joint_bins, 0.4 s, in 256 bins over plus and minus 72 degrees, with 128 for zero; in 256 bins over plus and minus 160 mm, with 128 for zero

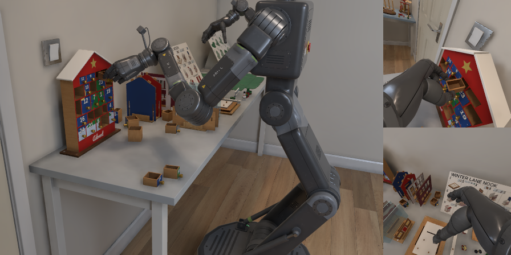R joints 3 61 34 99 90 -89 11, 382 -461 338, 0 50 -86, 100 0 0, 96, tips 15 -12 123, 21 106 124, 4 106 125, -13 107 122, -28 104 102. L joints 34 22 -35 108 -20 -95 127, 576 226 272, 82 -13 -56, -15 -99 1, 13, tips 16 -26 124, 16 -63 126, 7 -45 63, -10 -43 56, -22 -42 51. Torso joints 375. Base. Camera -179 1388 587, 32 -88 -35, -94 -35 3

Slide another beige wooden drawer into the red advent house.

128 128 128 128 128 128 128 255 128 128 128 128 128 128 128 128 128 128 128 128 128 128 128 144 114 128 106 126 109 122 0 128 128 128 128 128 128 128 128 128 128 128 128 128 128 128 128 128 128 128
